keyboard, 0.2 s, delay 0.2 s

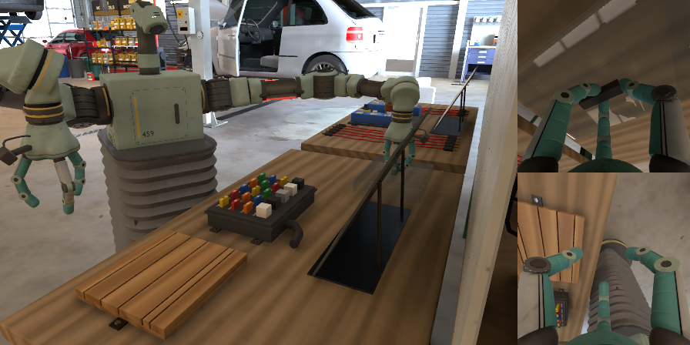R -375 294 671, -5 100 4, -69 -6 73, 70, tips 0 -43 146, 37 22 146, -37 22 146. L 433 414 1171, 0 100 0, -49 0 -87, 25, tips 0 33 145, 12 -6 145, -13 -7 145. Base. Camera 1334, 0 34 94, 100 1 0

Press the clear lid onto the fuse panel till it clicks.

L> r4 z6 index 0 -1 1
